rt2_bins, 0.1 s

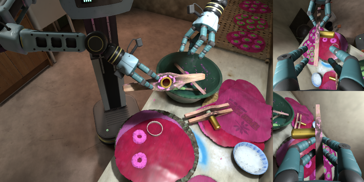R 504 102 472, 42 70 -57, 83 -4 56, 10, tips 18 -12 130, 19 14 130, -19 15 130, -19 -12 130. L 464 261 531, 43 -59 -68, -85 -3 -52, 54, tips 19 35 131, 19 -35 131, -19 -35 131, -19 35 131. Camera 879 -62 917, -60 18 -78, 29 96 -1

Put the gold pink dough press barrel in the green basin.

0 129 128 128 128 128 128 255 128 128 128 128 128 128 128 128 128 128 128 128 131 124 124 128 128 128 130 128 128 128 128 128 128 128 128 128 128 128 128
